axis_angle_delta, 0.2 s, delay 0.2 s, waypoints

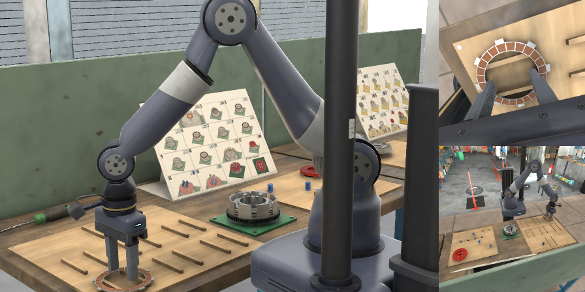R 290 384 902, 0 0 -100, 99 13 0, 53. Base. Camera -747 916 1422, 78 -58 -23, -60 -80 -2

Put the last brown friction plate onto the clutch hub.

position: 0.0 0.0 -1.4; rotation: 0.10 -0.06 0.99 0.5; gripper: 6.6
base: 0.0 0.1 0.0
